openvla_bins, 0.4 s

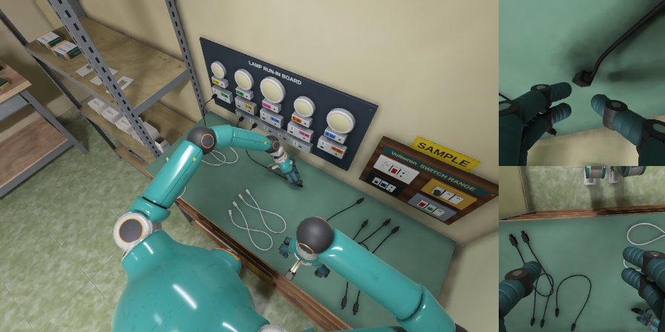R 148 268 701, 7 55 83, -79 -47 38, 80, tips 0 -49 146, 12 47 146, -12 47 146. L 216 56 1119, 57 60 56, 6 -71 70, 18, tips 0 18 145, 12 -18 146, -12 -18 146. Base. Camera 1024, -7 -55 -83

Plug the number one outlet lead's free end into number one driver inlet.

128 128 128 128 128 128 162 128 128 128 128 128 128 128 128 128 130 136 136 134 122 139 38 128 128 128 128 129 128 128 128 129 128 128 128
